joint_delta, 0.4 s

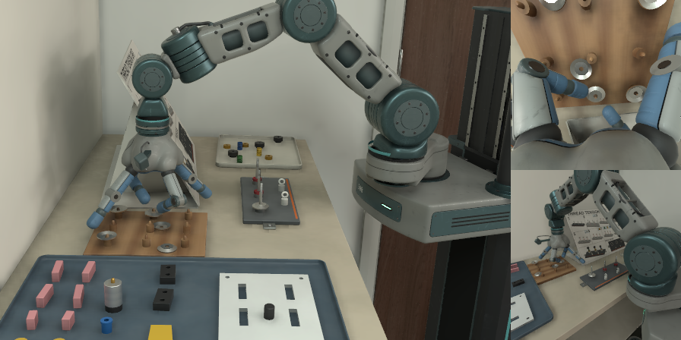R joints -43 54 40 80 0 60 57, 634 25 22, 0 0 -100, 37 -93 0, 37, tips 0 -28 127, 124 0 138, 0 28 127, -124 0 138. Torso joints 550. Base. Camera 873 1170 504, -34 -89 -32, -94 34 4

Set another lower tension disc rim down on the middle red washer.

R499501510505500484500501t500501500i500500500m500500500r501500500 B500500500
